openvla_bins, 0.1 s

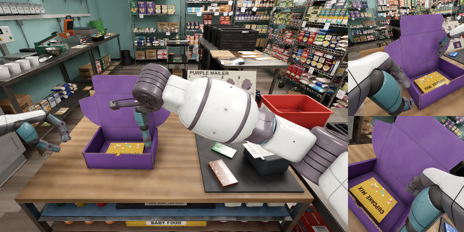R -107 56 627, 0 84 54, -29 -52 80, 111, tips 21 -8 153, 30 124 154, 6 123 154. L -383 87 572, 52 70 49, -19 65 -73, 25, tips 21 -35 153, 29 -81 154, 6 -81 155. Base. Head 0 31. Camera 514, 0 -85 -52

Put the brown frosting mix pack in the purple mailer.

138 129 127 129 116 120 237 128 128 128 128 128 128 128 128 128 128 128 128 128 128 128 54 128 128 128 128 128 128 128 128 128 128 128 128 128 128
